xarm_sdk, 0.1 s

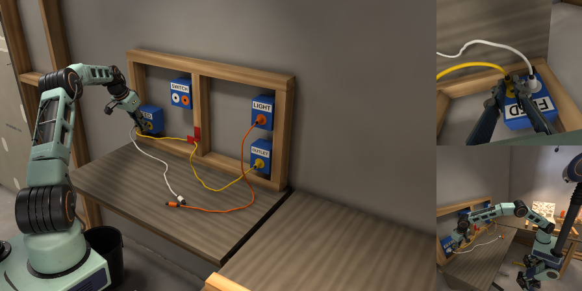R 640 441 130, 47 4 -88, -10 99 -1, 16. Camera -233 -777 776, 66 60 -45, 66 -75 -1
arm.set_servo_cartesian([640.3, 440.8, 130.2, -179.4, 27.9, -174.0])
arm.set_gripper_position(101)

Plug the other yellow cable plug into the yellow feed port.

arm.set_servo_cartesian([652.2, 440.7, 130.6, -179.4, 28.0, -174.0])
arm.set_gripper_position(0)
